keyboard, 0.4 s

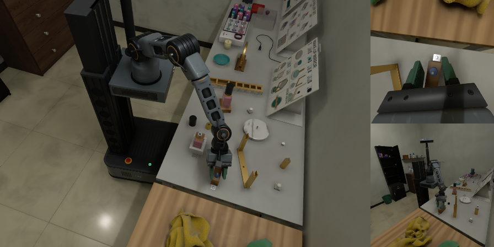R 181 921 439, 1 81 -59, -100 1 0, 41. Base. Camera 1777, 4 80 60, 100 -5 0

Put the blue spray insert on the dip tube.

> f4 x27
